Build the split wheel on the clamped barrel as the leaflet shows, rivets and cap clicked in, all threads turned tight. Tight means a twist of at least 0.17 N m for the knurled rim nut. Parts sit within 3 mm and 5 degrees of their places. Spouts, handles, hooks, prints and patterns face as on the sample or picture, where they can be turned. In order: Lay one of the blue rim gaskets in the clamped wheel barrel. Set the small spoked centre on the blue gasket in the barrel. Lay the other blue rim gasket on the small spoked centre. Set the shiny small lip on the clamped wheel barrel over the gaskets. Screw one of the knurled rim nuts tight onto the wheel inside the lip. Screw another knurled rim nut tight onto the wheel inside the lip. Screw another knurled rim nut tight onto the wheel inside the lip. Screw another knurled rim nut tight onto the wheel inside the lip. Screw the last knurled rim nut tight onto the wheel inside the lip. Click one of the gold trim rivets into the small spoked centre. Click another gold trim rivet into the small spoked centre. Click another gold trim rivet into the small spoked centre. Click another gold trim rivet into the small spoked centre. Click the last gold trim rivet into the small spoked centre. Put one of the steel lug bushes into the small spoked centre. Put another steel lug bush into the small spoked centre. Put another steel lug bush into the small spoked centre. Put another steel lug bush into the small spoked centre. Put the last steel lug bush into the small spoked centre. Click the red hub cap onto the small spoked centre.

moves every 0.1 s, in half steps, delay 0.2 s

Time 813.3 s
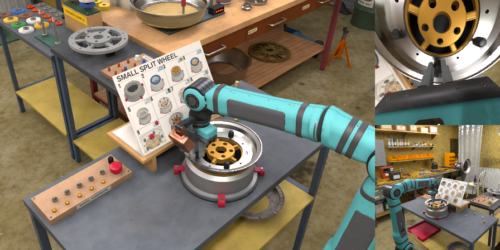C537 R513723505500600500563500422018

R503498497500650500500
R502498498500650500500
R502498498500650500500
R501498497500650500500
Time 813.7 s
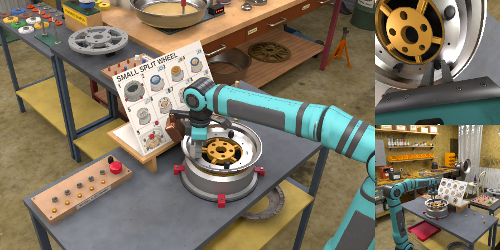C537 R513723505500600500474500403018

R501498497500650500500
R501498499500650500500
R501498498500650500500
R501498498500650500500
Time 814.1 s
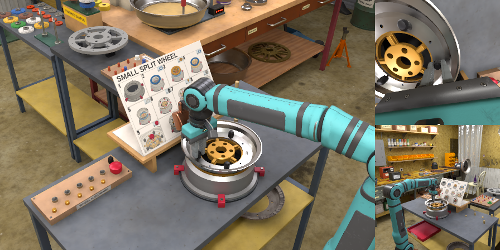C537 R513723505500600500411500455018

R502498498500650500500
R502498498500644500500
R502498499500618500500
R502498499500588500500
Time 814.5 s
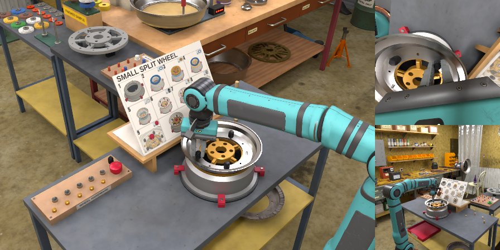C537 R513723505500600500403500526018

R502498499500564500500
R501498499500552500500
R501498499500548500500
R503498500500552500500
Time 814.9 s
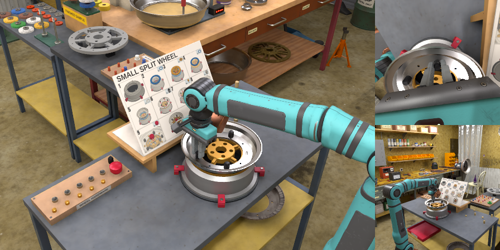C537 R513723505499600500433500575018

R503498499500576500500
R503498499500608500500
R503498499498632499500
R502498501498640499500
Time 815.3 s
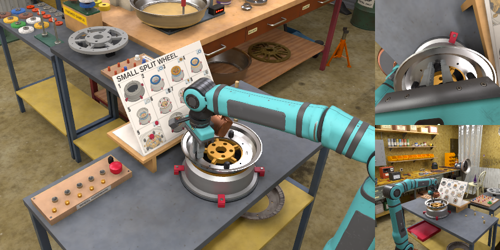C537 R512723505499600500459500591018

R502498500498606500500
R502498500500562500500
hold
hold
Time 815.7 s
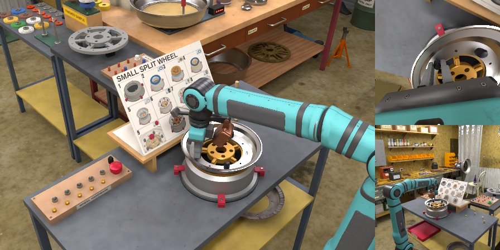C537 R512723505500600500534500594018

R502498499500502500500
hold
hold
hold
hold
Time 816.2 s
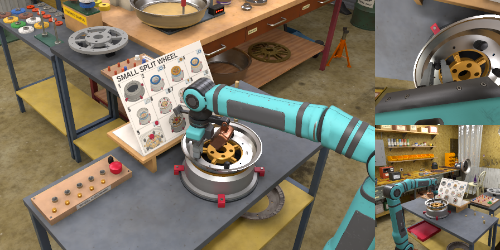C537 R512723505500600500539500592018

R504498498500454500510
R504498498500408500507
R503498497500368500500
R502498498500354500500
R502498498500350500500
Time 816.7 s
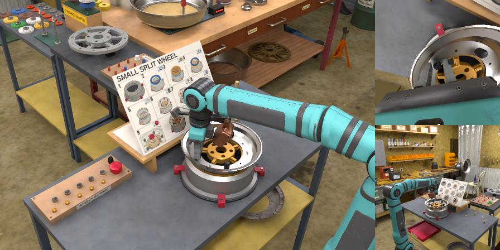C537 R513723505500600500502500600025

R502498498500350500500
R503498499500350500500
R503498499502350501500
R501498499501350501500
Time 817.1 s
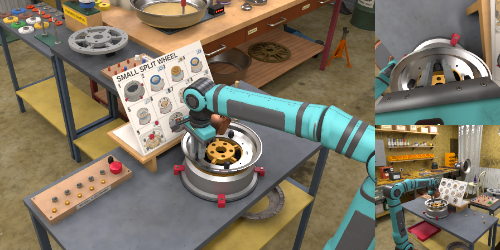C537 R513723505500600500428500569025

R502498499501350502500
R502496499500350500500
R502498500500350500500
R502498498500350500500
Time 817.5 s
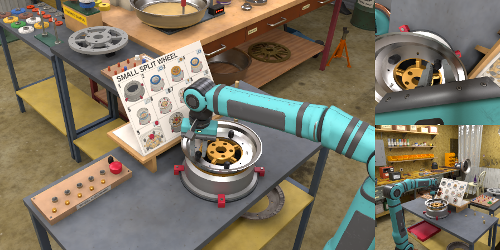C537 R513723505500600500400500492025

R502498499500350500500
R503498499500350500500
R501496498500350500500
R502498499500352500500
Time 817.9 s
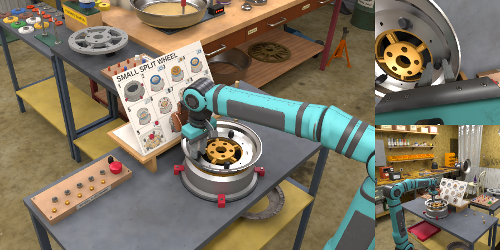C537 R513723505500600500431500427025

R502498499501352502500
R502498500500350502500
R502498498500350500500
R502498498500350500500
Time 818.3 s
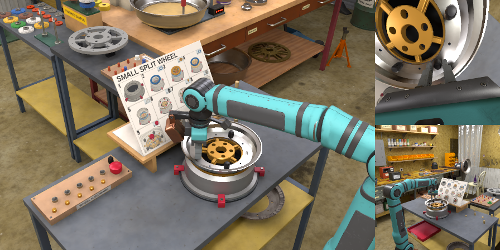C537 R513723505500600501517501402025

R503498499498350499500
R503498499498350499500
R501496499500350500500
R502498499500350500500
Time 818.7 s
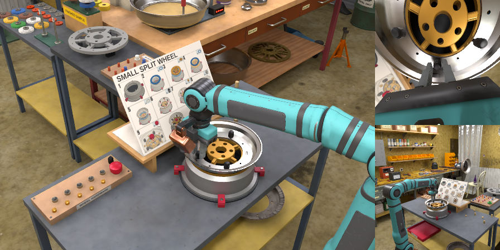C537 R513723505500600500585500447025

R501498497500350500500
R502498500500350500500
R500498498500358500500
R502496499500396500500
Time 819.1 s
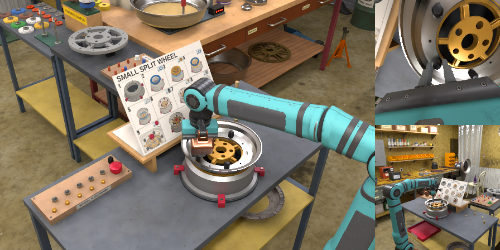C537 R513723505500600500596500528025

R501498498
hold
hold
hold
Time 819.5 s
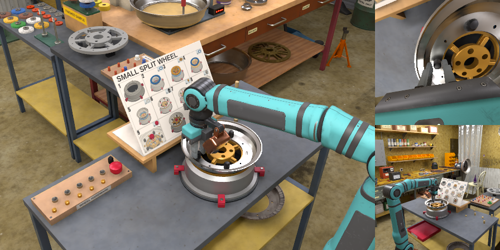C537 R513723505500600500574500567025

R503498500500500500486
hold
hold
hold
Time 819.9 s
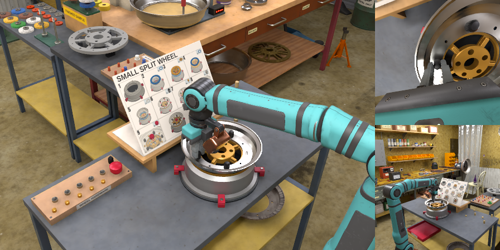C537 R513723505500600500574500567017

R501498499500508500500
R501498499500546500492
R501498499500592500500
R501498498500628500500
R503498499500644500500
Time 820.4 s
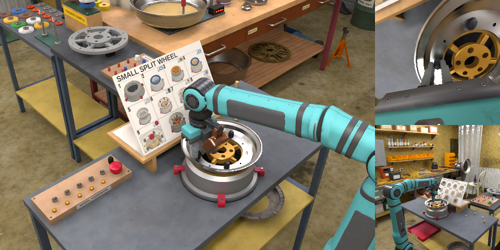C537 R513723505500600500586500552017

R503498499500648500500
R502498498500650500500
R502498500500650500500
R502498499500650500500
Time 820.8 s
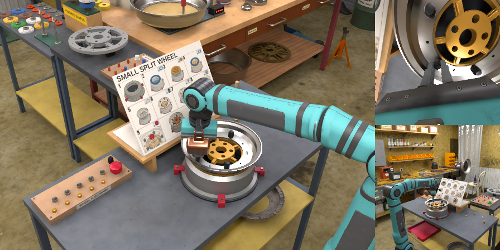C537 R513723505500600500599500484017

R502498499500650500500
R502498499500650500500
R503498500500650500500
R503498499500650500500
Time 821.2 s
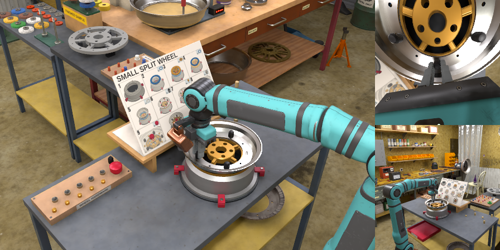C537 R513723505500600500554500416017

R502498499500650500500
R502498498500646500500
R502498500500620500500
R504498499500588500500
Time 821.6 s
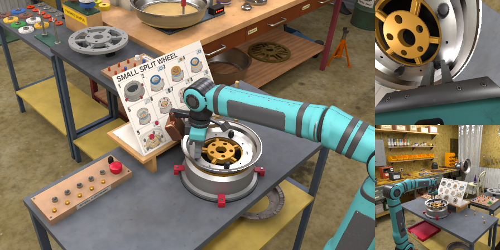C537 R513723505500600500464500407017

R503498498500562500500
R503498498500552500500
R503498497500550500500
R501498499500552500500
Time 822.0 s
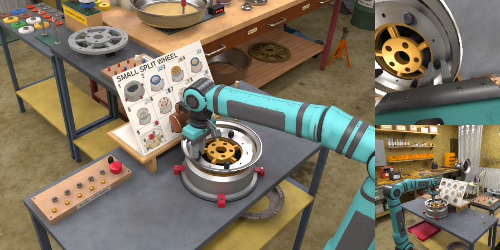C537 R513723505500600500427500431017

R503498500500576500500
R503498500500606500500
R503498499500634500500
R503498499500646500500
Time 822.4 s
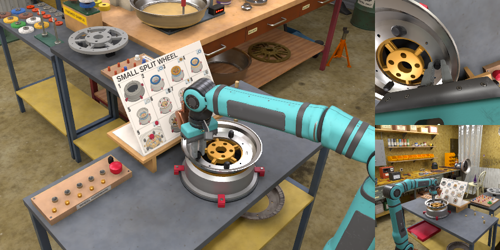C537 R513723505500600500407500464017

R502498498500650500500
R502498498500650500500
R501498498500650500500
R502498499500650500500
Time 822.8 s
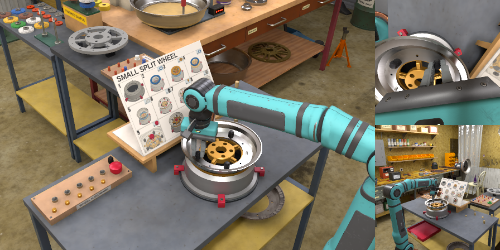C537 R513723505500600500406500534017

R502498499500650500500
R501498498500650500500
R503498499500650500500
R502498499500644500500
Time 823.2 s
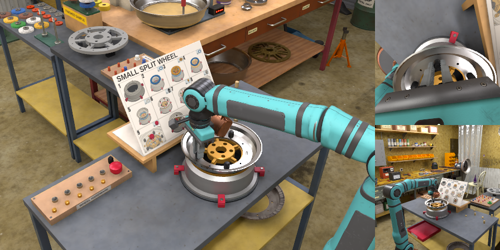C537 R513723505500600500472500596017

R502498498500608500500
R502498500500562500500
hold
R502498499
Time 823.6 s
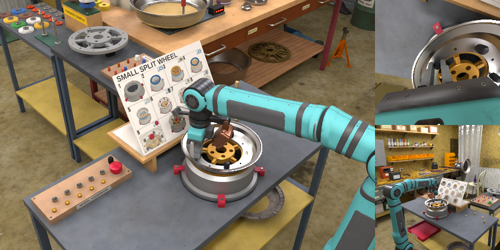C537 R513723505500600500534500594017

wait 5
R502500499
hold
hold
R502500499501454502510
R502500499501408502508
R502498499500368500500
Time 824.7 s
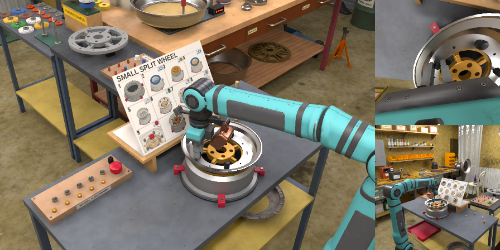C537 R513723505500600500539500592017

R502496498500354500500
R502496498500350500500
R502498498500350500500
R503498499502350501500
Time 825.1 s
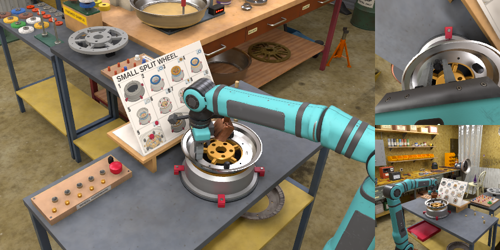C537 R513723505500600499462501593025

R501498498502350501500
R501498499501350501500
R502498499500350500500
R502498499500350500500
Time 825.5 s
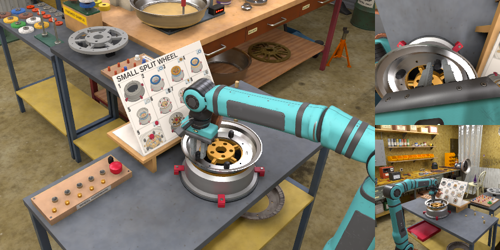C537 R513723505500600500406500534025

R502498498500350500500
R502498498500350502500
R502498499499350502500
R503498499500350500500
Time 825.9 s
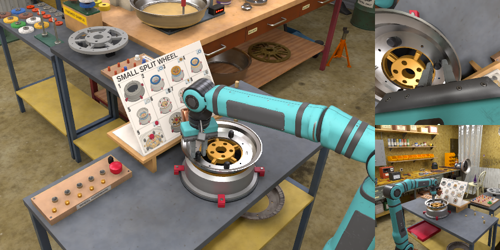C537 R513723505500600500412500453025

R501498498500350500500
R502498499500350500500
R502496499500350500500
R502496500500350500500
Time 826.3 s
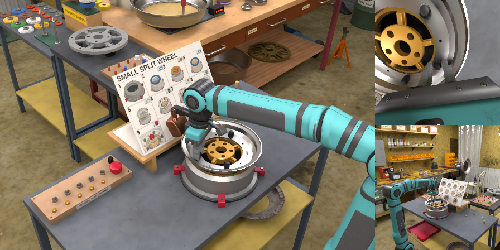C537 R513723505500600500476500403025

R502498500500350500500
R502498498500350500500
R503498499500350500500
R501498498500350500500
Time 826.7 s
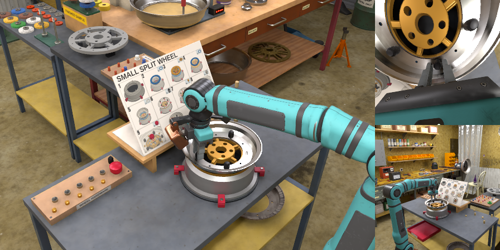C537 R513723505500600500556500417025

R501498499500350500500
R502498499500350500500
R502498499500350500500
R502498498500350500500
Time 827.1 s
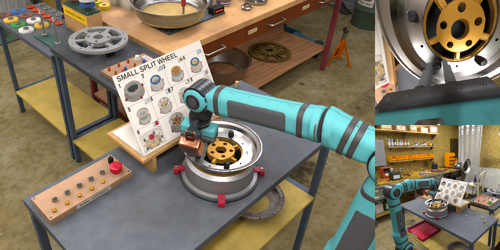C537 R513723505500600500597500476025

R502498498500358500500
R502498499501398498500
R503496499501442498500
hold
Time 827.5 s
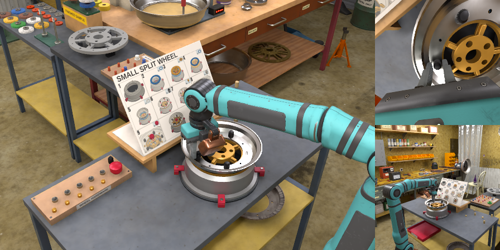C537 R513723505499600500580500560025

hold
R501498499
R501498499500502500486
hold
